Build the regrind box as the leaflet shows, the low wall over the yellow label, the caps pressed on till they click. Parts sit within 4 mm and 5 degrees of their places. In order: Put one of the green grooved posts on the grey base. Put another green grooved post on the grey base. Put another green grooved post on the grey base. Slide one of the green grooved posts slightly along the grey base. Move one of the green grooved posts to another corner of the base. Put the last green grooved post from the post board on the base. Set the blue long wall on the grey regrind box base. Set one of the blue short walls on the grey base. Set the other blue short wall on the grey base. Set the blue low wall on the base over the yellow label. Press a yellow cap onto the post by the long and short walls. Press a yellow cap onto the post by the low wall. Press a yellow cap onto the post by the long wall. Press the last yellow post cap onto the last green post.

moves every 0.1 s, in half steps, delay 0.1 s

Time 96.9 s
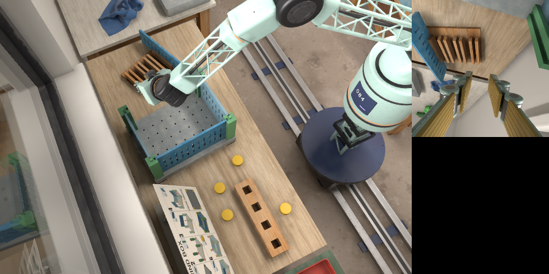C566 R428826456457572554422500438035e550686428

R525536604488492490500
R527534603488492490500
R528532601490492489500
R529532602491494491500
R529534602491494491500
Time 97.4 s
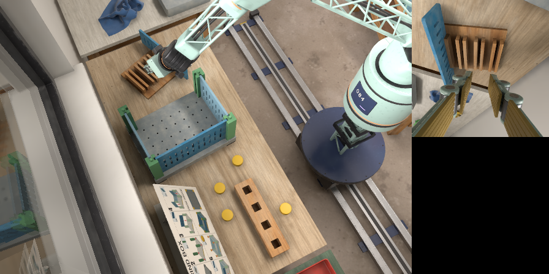C566 R434834483459580544427500432035e549681449

R527532603491494491500
R528530605492494493500
R527532603495496494500
R522532599496498497500
R514534578
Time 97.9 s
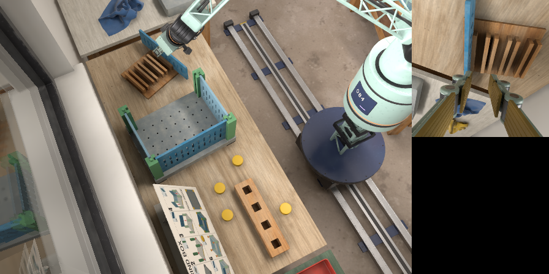C566 R442844512462585537430500428035e549681474

R506532555
R501520527
hold
hold
hold
